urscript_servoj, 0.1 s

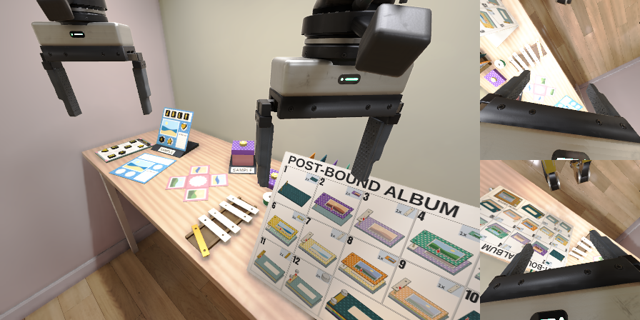R joints 134 37 -95 110 -50 97 -105, 322 -115 1144, 0 0 -100, 0 100 0, 110. L joints 137 22 -123 63 -47 100 -148, 497 183 1181, 0 0 -100, 0 100 0, 110. Torso joints 376. Base. Camera 131 -9 1275, 86 -8 -50, -9 -100 0
servoj([2.3383, 0.6428, -1.6647, 1.9247, -0.8659, 1.7011, -1.8401]) # right
rq_move(0) # right
servoj([2.3885, 0.3883, -2.1522, 1.1083, -0.8240, 1.7452, -2.5813]) # left
rq_move(0) # left
set_torso([0.376])
set_base([0.000, 0.000, 0.0000])

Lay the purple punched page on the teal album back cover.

servoj([2.3407, 0.6428, -1.6636, 1.9275, -0.8644, 1.7013, -1.8373]) # right
servoj([2.3932, 0.3928, -2.1518, 1.1170, -0.8243, 1.7423, -2.5777]) # left
set_base([0.035, -0.001, -0.0836])
